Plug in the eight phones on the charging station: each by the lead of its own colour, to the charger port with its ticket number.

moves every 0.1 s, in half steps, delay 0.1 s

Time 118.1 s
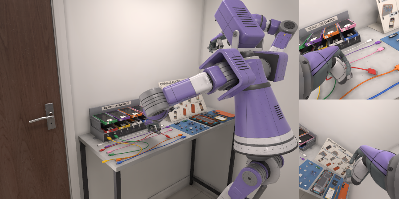C516 R607527620500600500437500577012t517528606i517566608m506543574r490540566e693492578 L508641543521597515564498423000t518461606i519449608m507455564r490457557e504563449

L489532494
L493532495
L495526496
L496514499
L498504499
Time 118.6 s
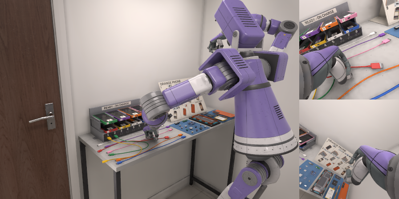C516 R607527620500600500437500577012t517528606i517566608m506543574r490540566e693492578 L507648542520597514564498423000t518461606i519449608m507455564r490457557e505565450

hold
hold
hold
hold
hold
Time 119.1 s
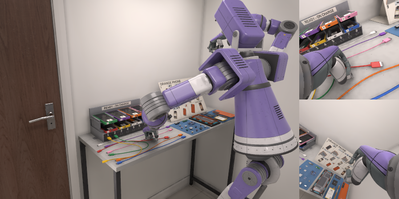C516 R607527620500600500437500577012t517528606i517566608m506543574r490540566e693492578 L507648542520597514564498423000t518461606i519449608m507455564r490457557e505565450

hold
Lt500499499i500500498m500500502r500501502
Lt500506500i499492499m500500504r500501505
Lt500511501i499486500m500501509r500500507
Lt500511502i498487500r500501506
Lt500507501r500501504
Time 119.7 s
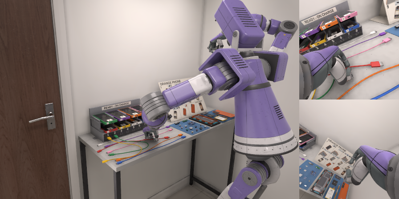C516 R607527620500600500437500577012t517528606i517566608m506543574r490540566e693492578 L507648542520597514564498423006t518468607i518438608m507456570r490458563e505565450

Lt500502499i500498500m499500503
Lt500500499r500501501
Lm500500501
hold
L500498500
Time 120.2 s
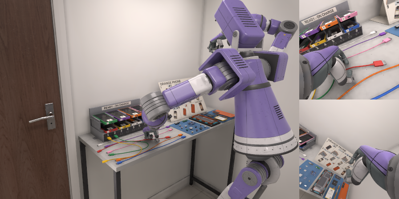C516 R607527620500600500437500577012t517528606i517566608m506543574r490540566e693492578 L506648542520597514564498423012t518472606i518434608m506457574r490460566e505565450

L502486501
L505474504
L520476515503502497500
L538486526506502494500
L548496533507502492500
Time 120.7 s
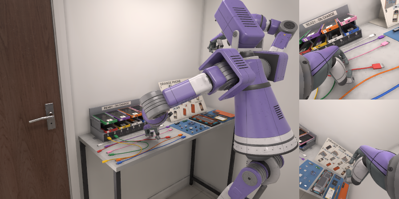C516 R607527619500600500437500577012t517528606i517566608m506543574r490540566e693491578 L510643544522596516563498422012t518472606i518434608m506457574r490460566e505565450

L549500536507504492500
L539500528505504493500e497514520
L528500518504502495500e497508516
L514500509
L505500504
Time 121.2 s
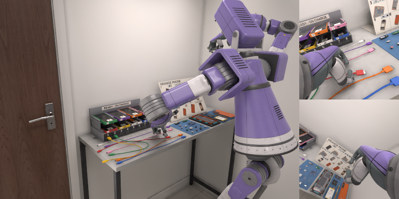C516 R607527620500600500437500577012t517528606i517566608m506543574r490540566e693492578 L520643552528594520561498421012t518472606i518434608m506457574r490460566e504569455

hold
hold
L507504498500508500500
L514508496500518500500
L518508498500524500500
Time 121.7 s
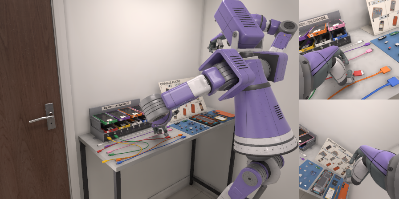C516 R607527620500600500437500577012t517528606i517566608m506543574r490540566e693492578 L522644551529594518556498417012t518472606i518434608m506457574r490460566e504569455

L520508498501528498500
L520510498501526498500
L516512497500520500500
L511516498500512500500
L506518500
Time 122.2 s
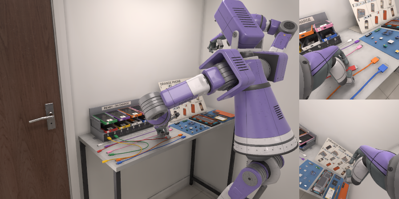C516 R607527620500600500437500577012t517528606i517566608m506543574r490540566e693492578 L526647551532594512539499408012t518472606i518434608m506457574r490460566e503568457

L504514499
hold
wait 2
Lt500496501i500505500
hold
L500504500500500500500i500505500
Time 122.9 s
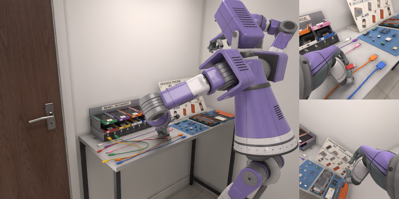C516 R607527619500600500437500577012t517528606i517566608m506543574r490540566e693492578 L527648551533594512538498408009t517471606i518436608m506457574r490460566e503568458

Lt500497500i500505500
Lt500497500i501505500
Lt500499500i500501500
Lt500497499i501503499m500500499
Lt500494497i501506497m500500497r500500497
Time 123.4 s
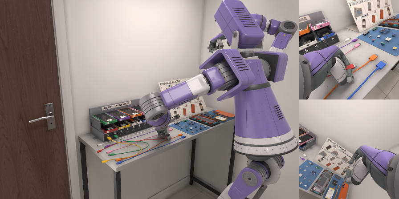C516 R607527619500600500437500577012t517528606i517566608m506543574r490540566e693492578 L527648551533594512538499408005t518469607i518441608m506457574r490460566e503568458

Lt500492496i501508496
Lm500500497r500500497
L500502500m500500497r500500497
Lm500500497
Lm500500497r500500497
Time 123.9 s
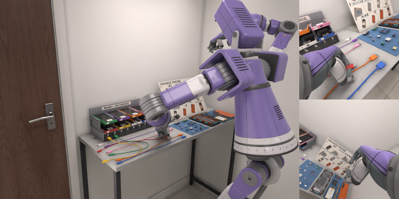C516 R607527619500600500437500577012t517528606i517566608m506543574r490540566e693492578 L527648551533594512538499408004t518467606i518441608m507457569r490460561e503568458

hold
Lt500492497m500500497r500499497
Lt500493497m500500498r500500499
Lt500497498i501503498m500500502r500500503
Lt500501500i500497500m500500506r500501506
Lt500503500i500496500m500500506r500501506
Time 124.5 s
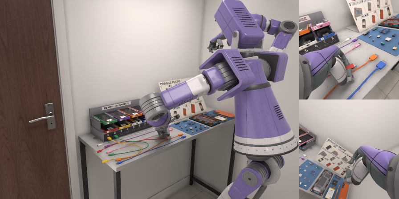C516 R607527619500600500437500577012t517528606i517566608m506543574r490540566e693492578 L527648551533594512538499408004t518467606i518440608m507457569r490460561e503568457

Li499496500m500500506r500500505
Li499496500
L500502500t499502501
L500504500
hold
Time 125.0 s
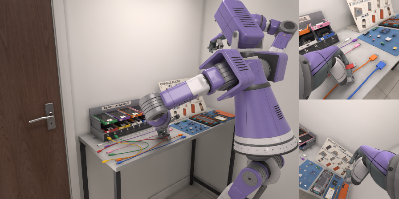C516 R607527619500600500437500577012t517528606i517566608m506543574r490540566e693492578 L527648551533594512538499408009t518470606i518435607m507457575r490460566e503569458

Li500499501
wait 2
Lt499496501i500504501
hold
Lt500496500i501505500
Li501505500
Lt500501499i500501499
Lt500497498i500504498m500500498r500500498
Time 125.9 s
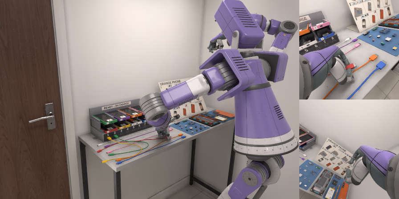C516 R607527619500600500437500577012t517528606i517566608m506543574r490540566e693492578 L527648551533594512538499408005t518468607i518440608m507457575r490460566e503569458

Lt500493497i501507497m500500497r500500497
Lt500492497i501507497m500500497r500500497
Li501507497m500500497r500500497
Lt500492497i501508497m500500497r500500497
Lm500500497r500500497
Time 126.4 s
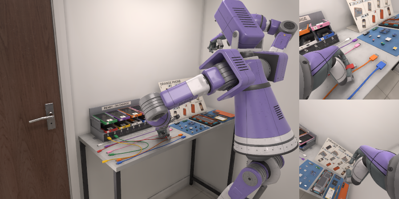C516 R607527619500600500437500577012t517528606i517566608m506543574r490540566e693492578 L527648551533594512538499408004t518467606i518440607m507457570r490460562e503569458

Lm500500497r500500497
hold
L498494499498498499500t501491496i502509496m500500497r500499497
L494474500498494499500m500500497
L483458505500484500500m500500497
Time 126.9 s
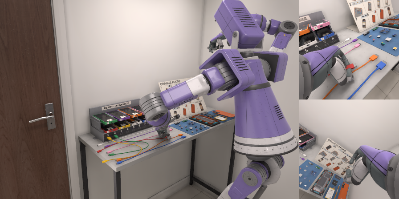C516 R607527620500600500437500577012t517528606i517566608m506543574r490540566e693492578 L527647551533594512539498408004t518467606i518441608m507457566r490459558e503568457

L473454505500472500500t500495498i501506497m500499498r500499499
L466458505500464500500t500496498i500505497r500498499
L464460507500464500500i500505498
L462460506500462500500r500499500
L465460505500462500500e497490501
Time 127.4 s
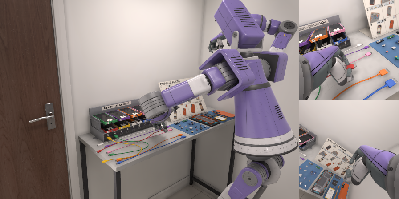C516 R607527620500600500437500577012t517528606i517566608m506543574r490540566e693492578 L517634553527594522567498425004t518467606i518440608m507456563r490457556e503566454

L465462505500464500500
L463466504499464502500i501505497
L462470500499464502500
L461474497500462500500
L458480492500462500500
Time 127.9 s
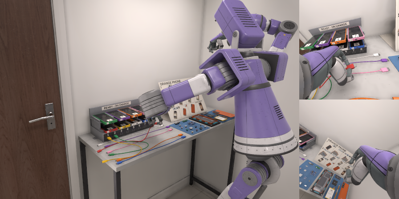C516 R607527620500600500437500577012t517528606i517566608m506543574r490540566e693492578 L507625553518594530588498453004t518467606i518440608m507456563r490457556e503564455

L459486490500464500500
L456490487500464500500
L455496484500462500500
L453500482499462502500
L454504480499464502500e497498508
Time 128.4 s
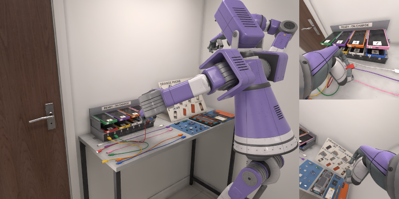C516 R607527619500600500437500577012t517528606i517566608m506543574r490540566e693492578 L495623550508594534598498483004t518467606i518440608m507456563r490457556e503565456

L455504478500464500500
L453502477500464500500
L452504479500464500500
L450504479500462500500
L453508482498462499500
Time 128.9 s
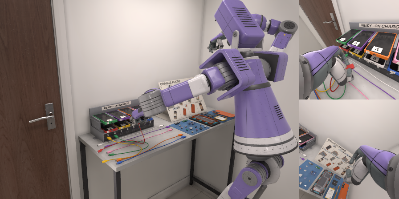C516 R607527619500600500437500577012t517528606i517566608m506543574r490540566e693492578 L480624544495594535598498521004t518467606i518440608m507456563r490457556e502566458

L455516484498464499500
L456526491499464502500t499495498
L460542499499464502500t499496498
L466558507499466502500t499495498
L472564514500472500500i501506497e509532554
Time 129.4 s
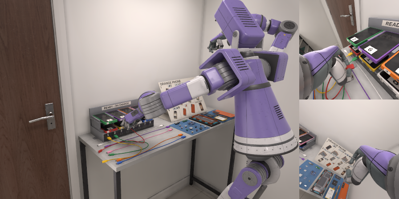C516 R607527619500600500437500577012t517528606i517566608m506543574r490540566e693492578 L469631542485594531587498549004t517467606i518440608m507456563r490457556e504573468

L478560516500476500500t500494498i501507497
L481548512499482502500t501493497i502508496
L489532507499488502500m500499499
L497512501r500500499
Lt500496498i500505497
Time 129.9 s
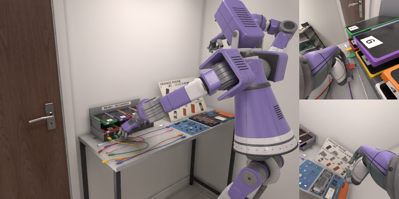C516 R607527620500600500437500577012t517528606i517566608m506543574r490540566e693492578 L464644545479594527577498564004t517467606i519441609m507455563r490457556e506578477

Lm500500501r499500500
L500500500r500500501
hold
hold
hold
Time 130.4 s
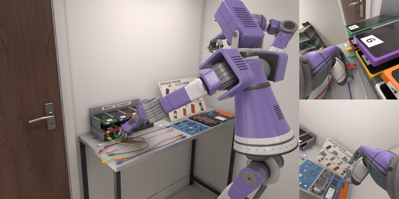C516 R607527620500600500437500577012t517528606i517566608m506543574r490540566e693492578 L464644545479594528577499564004t517467606i518440608m507455564r490457557e506578477

hold
hold
hold
hold
hold
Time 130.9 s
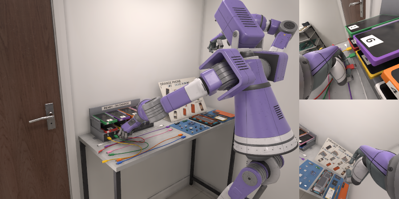C516 R607527620500600500437500577012t517528606i517566608m506543574r490540566e693492578 L465644545479594528577499564004t517467606i518440608m507455564r490457557e506578477

hold
hold
hold
hold
hold
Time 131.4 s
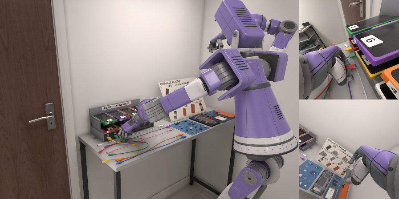C516 R607527620500600500437500577012t517528606i517566608m506543574r490540566e693492578 L464644545479594528577499564004t517467606i518440608m507455564r490457557e506578477

hold
hold
hold
hold
hold
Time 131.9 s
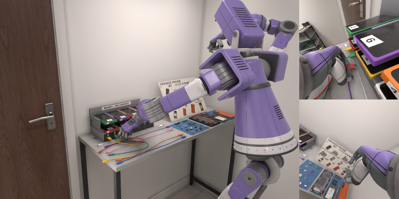C516 R607527620500600500437500577012t517528606i517566608m506543574r490540566e693492578 L464644545479594528577499564004t517467606i518440608m507455564r490457557e506578477

hold
hold
hold
hold
hold
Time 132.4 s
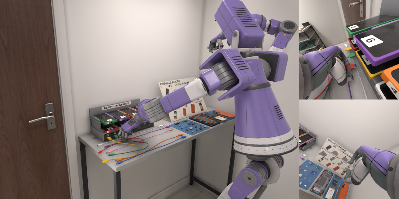C516 R607527620500600500437500577012t517528606i517566608m506543574r490540566e693492578 L464644545479594528577499564004t517467606i518440608m507455564r490457557e506578477

hold
hold
hold
hold
hold
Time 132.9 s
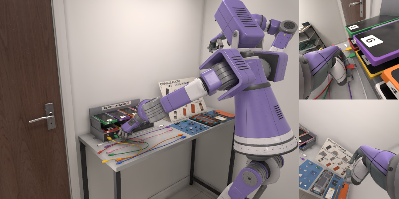C516 R607527620500600500437500577012t517528606i517566608m506543574r490540566e693492578 L464644545479594528577499564004t517467606i518440608m507455564r490457557e506578477

hold
hold
hold
L496500505502496501500
L492498510504492501500
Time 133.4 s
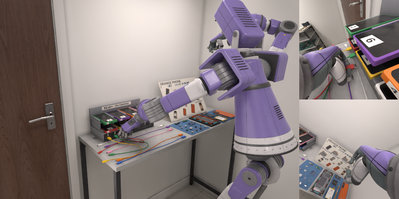C516 R607527619500600500437500577012t517528606i517566608m506543574r490540566e693492578 L464644545479594528577499564004t517467606i518440608m507455564r490457557e506578477

L492498512504492501500
L492498510501494503500
L493500508
L494500506500498500500
L495500507500496500500
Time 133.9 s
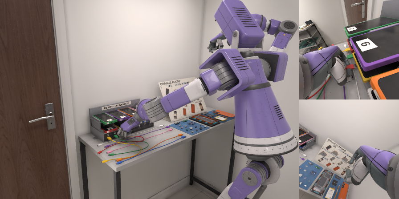C516 R607527620500600500437500577012t517528606i517566608m506543574r490540566e693492578 L462643548476593528573498568004t517467606i518440608m507455564r490457557e507579481

L495498507500496500500
Lt501496498i501506497
L499500504502498501500t502495498i501507496
Lt502494498i501508496
L499500504500500500500t502493497i502509495m500500499r500500499
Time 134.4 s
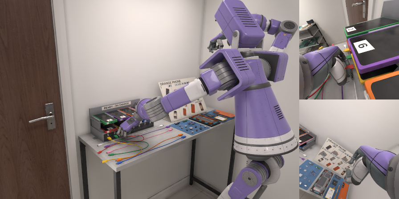C516 R607527619500600500437500577012t517528606i517566608m506543574r490540566e693492578 L462643549475593528571498570004t517467606i518440608m507455564r490457557e507579482

Lt502492497
Lt502491496i502510495
hold
hold
hold
